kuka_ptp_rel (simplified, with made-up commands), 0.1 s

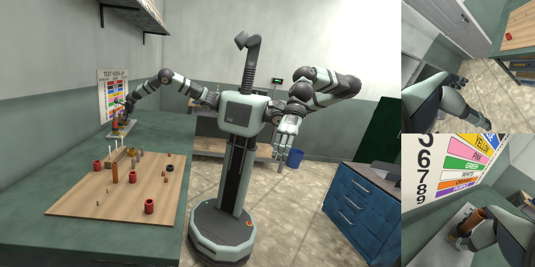R joints 126 37 -53 77 11 -24 87, 271 -764 64, 20 -24 -95, -77 -64 0, 34, tips 13 15 105, 21 62 105, 4 62 105, -8 36 47. L joints 152 49 50 110 65 -8 -33, 505 265 242, 0 0 -100, -100 0 0, 81, tips 13 10 103, 18 -89 104, 3 -89 105, -11 -90 102. Torso joints 705. Base. Camera 1087 291 455, -83 -44 -34, -50 86 11

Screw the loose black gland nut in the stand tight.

R: PTP_REL {A1 2.71, A2 1.38, A3 -3.83, A4 2.39, A5 -7.40, A6 7.39, A7 -10.11}
R: GRIP(41.9)
R: SET_ring({ring_x 0.0, ring_y -0.5, ring_z 2.0})
L: PTP_REL {A1 -0.07, A2 -0.07, A3 0.00, A4 -0.09, A5 -0.04, A6 -0.01, A7 -0.01}
